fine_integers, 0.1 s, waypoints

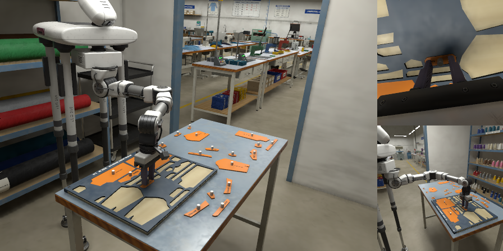R 842 -117 37, -1 0 -100, 39 -92 0, 34. Base. Camera 1651 -632 622, -71 61 -35, 64 77 6
84203,-11738,3723,30772,6307,-192,3368,0,0,0

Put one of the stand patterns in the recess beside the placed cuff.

84019,-10933,6024,30820,6368,-200,3368,2,0,0
